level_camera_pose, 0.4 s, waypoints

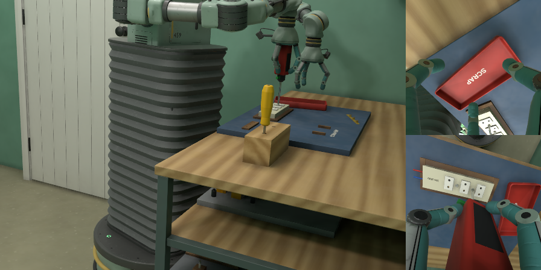R 295 204 1643, 1 100 2, 64 -2 77, 39, tips 0 -25 145, 26 14 146, -25 14 146. L 433 277 1801, 0 100 0, 91 0 -42, 93, tips 0 55 147, 47 -27 147, -47 -27 147. Base. Camera 1180, 2 27 96, 100 -6 0
R574551661501600502564498577039t500500500i500500500m500500500 L608569700500600500591500458093t500500500i500500500m500500500 B500500500

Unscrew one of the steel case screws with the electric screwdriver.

R573553661501600502564498577025t500526486i463480476m537481476
